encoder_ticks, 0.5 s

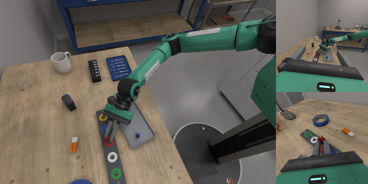R joints 51 39 -61 91 -103 33 -19, 715 -99 65, 51 70 -50, 81 -59 0, 12. L joints 32 24 4 112 97 -80 137, 578 191 323, 28 -95 -10, -95 -27 -16, 110. Torso joints 653. Camera 673 82 625, -17 -54 -82, -97 22 6
2630,2494,1348,3084,881,2423,1829,12,2408,2318,2098,3318,3147,1133,3605,110,653

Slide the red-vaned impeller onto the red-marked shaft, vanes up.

2619,2489,1346,3071,885,2412,1813,8,2408,2318,2098,3317,3147,1133,3605,110,653
